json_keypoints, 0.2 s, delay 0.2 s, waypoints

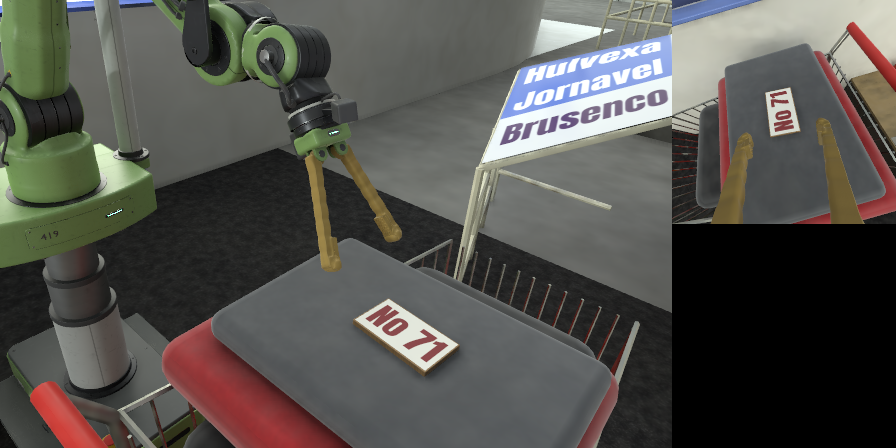R 856 74 1042, 57 -5 -82, -9 -100 0, 96. Camera 1180 -365 1394, -56 66 -51, 74 67 5
{"arm": {"points": [787.2, 80.7, 1140.5, 860.9, 131.8, 1042.0, 850.9, 16.7, 1042.6]}}

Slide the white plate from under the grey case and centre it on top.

{"arm": {"points": [772.3, 79.9, 1164.2, 845.6, 131.8, 1065.9, 836.6, 16.6, 1066.2]}}
